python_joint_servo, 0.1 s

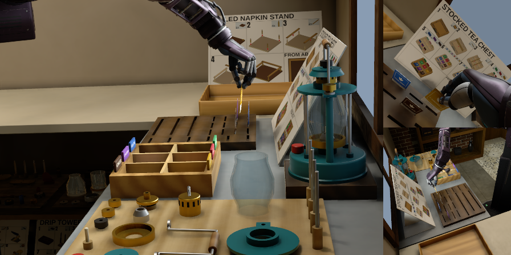R joints 94 64 -117 94 50 -57 86, 533 -385 975, -1 1 -100, 80 -60 -2, 0, tips 13 32 105, 20 43 106, 5 43 106, -8 34 50, -18 33 45. Torso joints 753. Base. Camera -390 -1686 1263, 49 84 -24, 85 -52 -6
arm.servo_j([1.639, 1.124, -2.050, 1.642, 0.873, -0.989, 1.497])
arm.gripper.move(0.000)
arm.move_thumb(0.013, 0.032, 0.105)
arm.move_index(0.020, 0.043, 0.106)
arm.move_middle(0.005, 0.043, 0.106)
arm.move_ring(-0.008, 0.034, 0.050)
arm.move_little(-0.018, 0.033, 0.045)
torso.move(0.753)
base.move(0.000, 0.000, 0.000)

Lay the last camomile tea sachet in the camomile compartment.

arm.servo_j([1.690, 1.312, -2.042, 1.779, 0.880, -1.022, 1.407])
arm.move_thumb(0.013, 0.042, 0.102)
arm.move_index(0.019, 0.039, 0.104)
arm.move_middle(0.004, 0.038, 0.103)
arm.move_ring(-0.008, 0.035, 0.048)
arm.move_little(-0.018, 0.034, 0.044)
